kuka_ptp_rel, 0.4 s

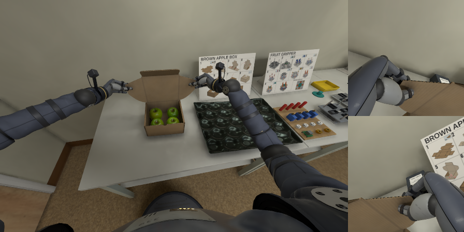R joints 35 34 -22 97 50 -47 69, 673 -172 228, 33 83 -45, 93 -38 0, 3, tips 15 35 125, 21 52 126, 4 54 126, -13 57 122, -28 57 109. L joints 77 56 -89 97 36 -18 122, 674 170 228, 33 -83 -46, -93 -37 0, 3, tips 15 -36 125, 21 -52 126, 4 -54 126, -13 -58 122, -28 -58 109. Torso joints 661. Camera 126 -9 608, 64 -7 -77, -12 -99 0

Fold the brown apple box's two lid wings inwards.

R: PTP_REL {A1 -4.27, A2 -0.65, A3 1.98, A4 6.81, A5 -8.83, A6 -2.55, A7 7.91}
R: GRIP(0.0)
R: SET_thumb({thumb_x 2.1, thumb_y 20.4, thumb_z -7.5})
R: SET_index({index_x -0.9, index_y -9.0, index_z -3.5})
R: SET_middle({middle_x 0.6, middle_y -2.4, middle_z -2.5})
R: SET_ring({ring_x -0.2, ring_y -1.2, ring_z -0.7})
R: SET_little({little_x -0.1, little_y -5.2, little_z 0.0})
L: PTP_REL {A1 -6.81, A2 1.66, A3 7.69, A4 6.56, A5 -8.91, A6 -7.60, A7 6.48}
L: GRIP(0.0)
L: SET_thumb({thumb_x 1.9, thumb_y -16.7, thumb_z -7.1})
L: SET_index({index_x -0.8, index_y 9.3, index_z -4.2})
L: SET_middle({middle_x -0.1, middle_y 1.7, middle_z -1.6})
L: SET_ring({ring_x 0.7, ring_y 1.1, ring_z -0.5})
L: SET_little({little_x 0.0, little_y 6.1, little_z 0.0})
